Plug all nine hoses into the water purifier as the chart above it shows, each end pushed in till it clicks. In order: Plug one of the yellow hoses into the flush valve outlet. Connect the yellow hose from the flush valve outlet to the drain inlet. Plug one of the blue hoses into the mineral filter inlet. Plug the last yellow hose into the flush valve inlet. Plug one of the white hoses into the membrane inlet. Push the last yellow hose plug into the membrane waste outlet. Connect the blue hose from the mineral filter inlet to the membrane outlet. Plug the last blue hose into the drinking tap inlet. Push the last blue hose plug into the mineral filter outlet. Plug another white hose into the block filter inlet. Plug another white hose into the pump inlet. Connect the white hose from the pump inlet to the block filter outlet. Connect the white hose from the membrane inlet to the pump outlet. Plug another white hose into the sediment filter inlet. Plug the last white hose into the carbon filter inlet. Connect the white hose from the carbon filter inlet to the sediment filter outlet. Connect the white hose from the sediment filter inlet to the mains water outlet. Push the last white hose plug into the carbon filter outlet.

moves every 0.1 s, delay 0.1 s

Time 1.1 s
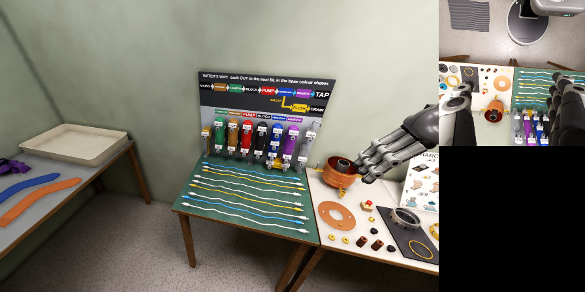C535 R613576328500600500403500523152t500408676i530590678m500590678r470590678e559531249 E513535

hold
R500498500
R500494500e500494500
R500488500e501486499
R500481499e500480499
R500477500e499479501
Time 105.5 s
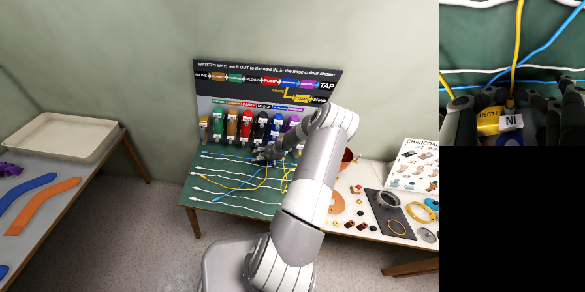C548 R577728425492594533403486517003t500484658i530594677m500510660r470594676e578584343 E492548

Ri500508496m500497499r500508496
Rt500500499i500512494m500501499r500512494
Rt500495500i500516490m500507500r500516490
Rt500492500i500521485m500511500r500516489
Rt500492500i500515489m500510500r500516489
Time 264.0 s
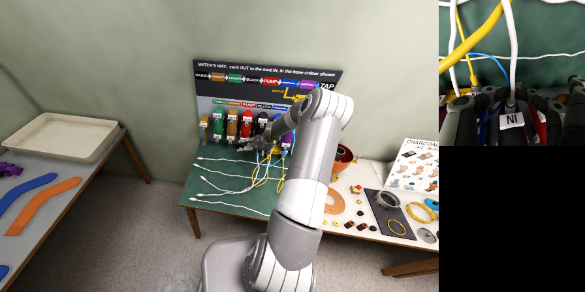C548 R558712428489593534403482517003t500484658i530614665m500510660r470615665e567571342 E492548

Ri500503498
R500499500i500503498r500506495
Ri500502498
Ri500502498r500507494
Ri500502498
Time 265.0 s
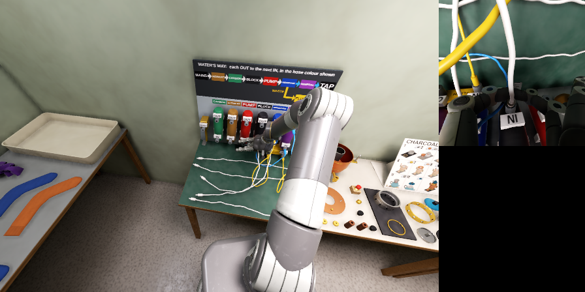C548 R558711429489593534403482518001t500485658i530621660m500509660r470617664e566571342 E492548

R502498510
R502497510i500500499
R502496512
R502496511e494502503
R501496508
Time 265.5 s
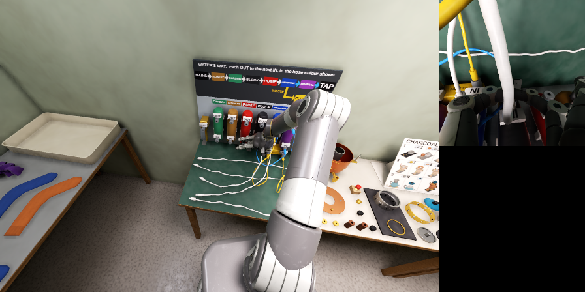C548 R559711433489594533403483515001t500485658i530621660m500509660r470619662e567573344 E492548

R499499498i500501500m500499500
R497501488
R496502485
R497502489
R499501495i500503498m500503500r500504496
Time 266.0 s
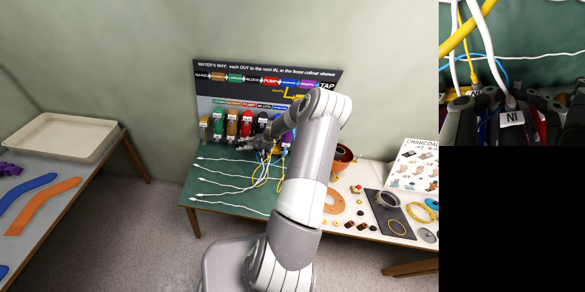C548 R558711429489593534403482517001t500485658i530622659m500509660r470621660e566571342 E492548

hold
Rr500504496
Ri500501499r500505496
hold
Rr500503497
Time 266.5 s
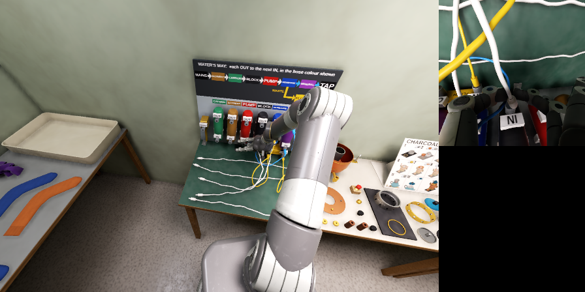C548 R558711428489593534403482518003t500485658i530623658m500512660r470622659e565570342 E492548

hold
hold
hold
hold
hold
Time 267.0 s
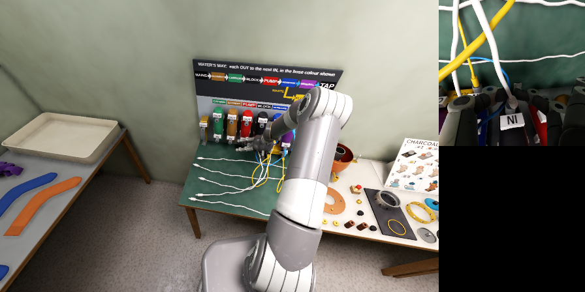C548 R558711428489593534403482518003t500485658i530623658m500512660r470625657e565570342 E492548

hold
R500501501
R501502503
R501500506
R502498509
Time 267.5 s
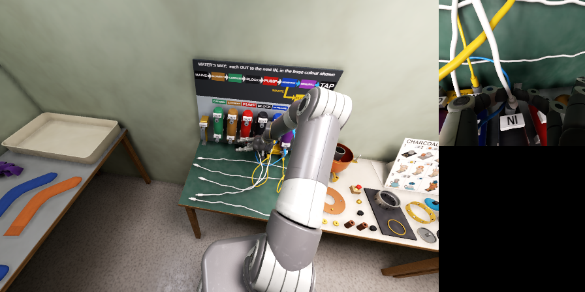C548 R558712428489593534403482518003t500485658i530623658m500512660r470625657e566571342 E492548

R502497511
R502497512
R502498511
R502497511
Rt500501500r500499501
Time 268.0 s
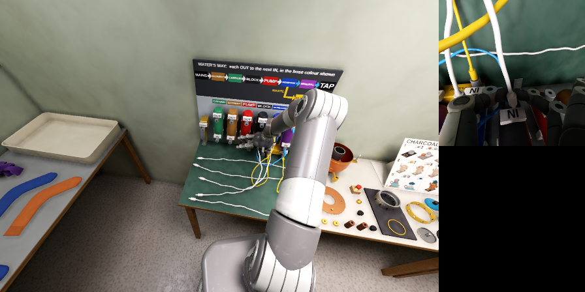C548 R559711434489594533403482518004t500485658i530623658m500512660r470626656e565573344 E492548

R500499505
R498501494r500498502
R496504483t500502500
R496505481
R497502488
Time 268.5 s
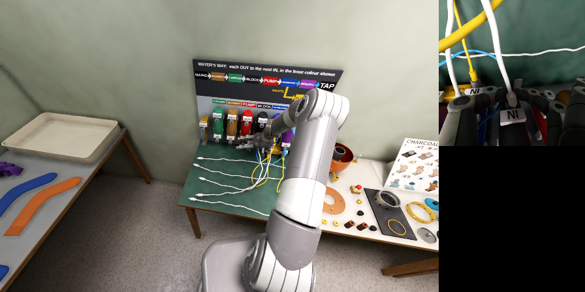C548 R558711432489593534403482518003t500485658i530623658m500512660r470625656e565572342 E492548

R499501495t500499500
Rt500499500r500501499
hold
hold
hold
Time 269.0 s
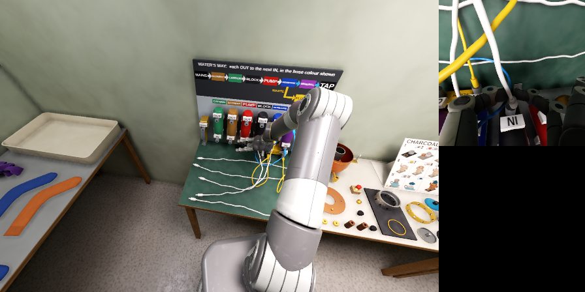C548 R558712428489593534403482518003t500486658i530623658m500512660r470625657e566571342 E492548

R500500502t500496500m500504500
R500499503
R500498502t500497500
R500497501
R500497500
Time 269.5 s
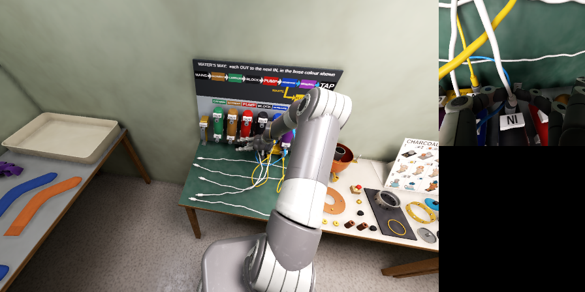C548 R558711429489593534403482518010t500482658i530623658m500516660r470625657e566571342 E492548

hold
hold
hold
R500499500t500505500m500496500
R500498500t500506500m500495500
Rm500495500
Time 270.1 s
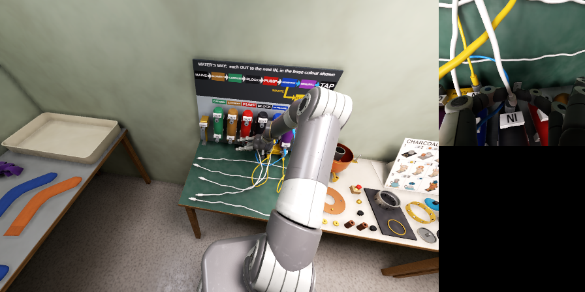C548 R558711429489593534403482518011t500482658i530623658m500516660r470625657e565570342 E492548

Rt500506496i500499500m500490494r500497503
Rt500511493i500496503m500481488r500493506
Rt500509494i500492506m500485491r500493506
Rt500507497i500493505m500490495r500492506
Ri500496503m500490495r500492506
